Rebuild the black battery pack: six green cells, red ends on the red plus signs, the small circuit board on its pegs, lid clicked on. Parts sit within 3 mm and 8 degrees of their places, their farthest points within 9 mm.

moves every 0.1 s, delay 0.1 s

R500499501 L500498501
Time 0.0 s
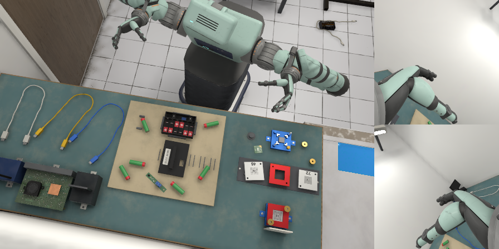C569 R455718409524489403403502476081t513490603i518589604m503590605e420747507 L569717357406494465465508593081t513510603i518411604m503411605e659768397

R501496502 L501496502
R501491503e502492503 L502491503e500494500
R502485504499500500500e504483506 L502485504499500501500e501488502
R502480505e506475509 L502481505e503481505
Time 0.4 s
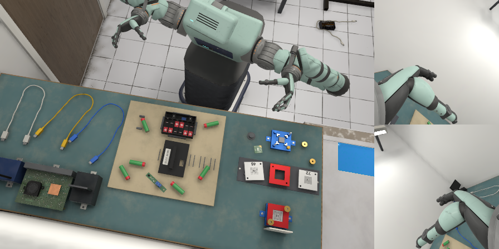C569 R455715410524489403403502476081t513490603i518589604m503590605e421745507 L570714358406494465465508593081t513510603i518411604m503411605e659767397

R502478504499500501500e507470510 L502478504e504476507
R501475503e508466510 L501474502e504471508
R500472501e510463510 L500472501e503468507
R500473501e510464509 L500474501500500500500e503469507
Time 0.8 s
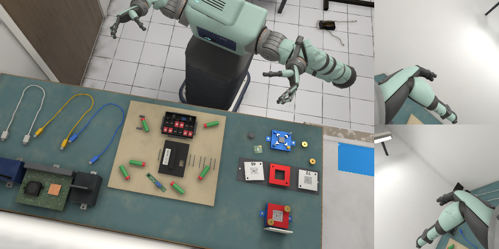C569 R456704411524487404403500476081t513490603i518589604m503590605e424733512 L570704359406493466465509593081t513510603i518411604m503411605e660757400

R500477501e509467509 L501477501e504472508
R500481501e508468508 L501480501e504474508
R500479501e509466508 L500479501e503472507
R500477501e510465508 L500477501e503471508
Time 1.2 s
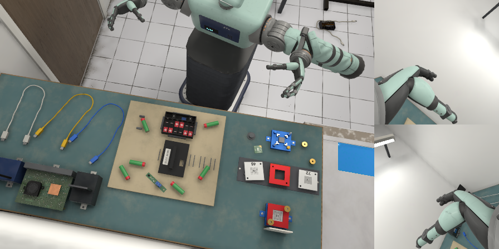C569 R456694411524488404403500476081t513490603i518589604m503590605e427718516 L570694359406493466465509593081t513510603i518411604m503411605e662744403

R500479501e509467507 L500480501e503473507
R500480501e509467506 L500481500e503473507
R500479501e510465507 L500478500e503471508
R500479501e511465506 L501478501e503471507
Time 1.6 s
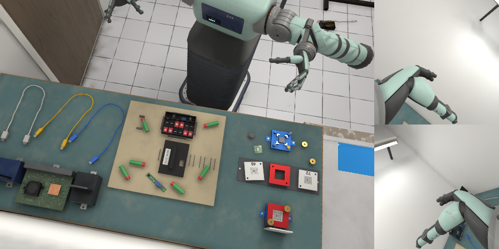C569 R456685411524488404403500476081t513490603i518589604m503590605e432703520 L570684359406493466465509593081t513510603i518411604m503411605e663732406

R500479501e511466505 L500479501e503472507
R501478504e509470506 L500481501e502473506
R504472508499500501500e507473508 L500480500e502473506
R505469511498500501500e507474509 L500480500e502473506
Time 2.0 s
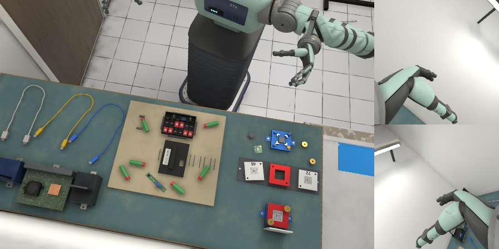C569 R456675412524487404403500476081t513490603i518589604m503590605e436688523 L570676359406493466465509593081t513510603i518411604m503411605e664720410

R506468512497500501500e506475509 L500481501500500499500e502473506
R507466513497500502500e506476509 L500480501e502471506
R506468512498500501500e506476509 L500480500e501472505
R505471511498500501500e505477508 L500482500501500500500e501474504
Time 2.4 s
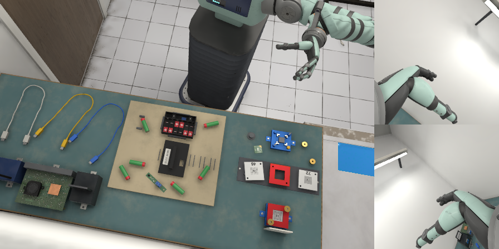C569 R459661417524484404403497476081t513490603i518589604m503590605e438677528 L570667358406494466465509593081t513510603i518411604m503411605e665707412

R504475509498500501500e505477507 L499485499e501476504
R503482507e504481506 L499489499e501483502
R502490504e502490503 L500494500e500493499
Le499499499
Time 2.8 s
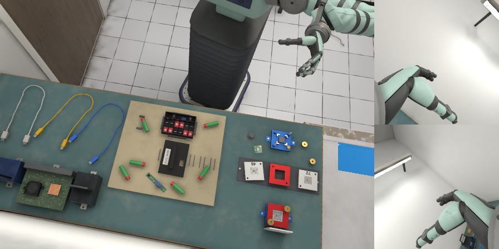C569 R460652420524482405403496476081t513490603i518589604m503590605e440667531 L570662358406494466465508593081t513510603i518411604m503411605e666698414

hold
L500497501
hold
hold
